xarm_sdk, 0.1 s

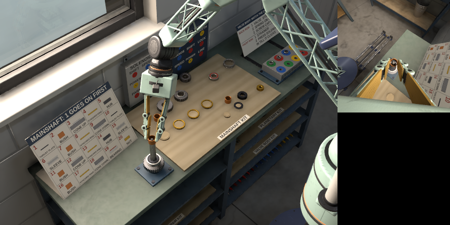R 616 458 230, -24 42 -87, 87 50 0, 29. Camera -238 1136 1531, 50 -45 -74, -68 -73 -2
arm.set_servo_cartesian([615.9, 457.7, 229.5, 179.9, -29.2, 120.0])
arm.set_gripper_position(142)

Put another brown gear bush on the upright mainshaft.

arm.set_servo_cartesian([615.9, 457.7, 223.5, 180.0, -29.1, 119.9])
arm.set_gripper_position(96)
